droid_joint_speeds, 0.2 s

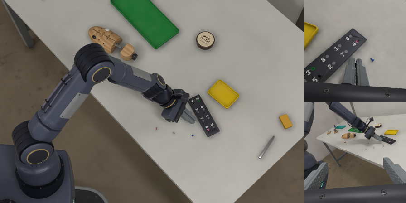R joints 5 34 -1 91 51 82 71, 465 -64 279, -18 94 -28, 96 10 -25, 110. L joints 30 40 -9 97 77 26 51, 551 406 38, 64 -22 -73, -32 -95 0, 2. Torso joints 512. Camera 511 -207 1767, -6 36 -93, 99 11 -2

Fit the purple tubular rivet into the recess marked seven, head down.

[0.00, 0.00, 0.00, 0.00, 0.00, 0.00, 0.00, 0.00, -0.78, 0.16, -0.88, -0.53, -1.40, 0.45, 1.62, 0.97, -0.002]
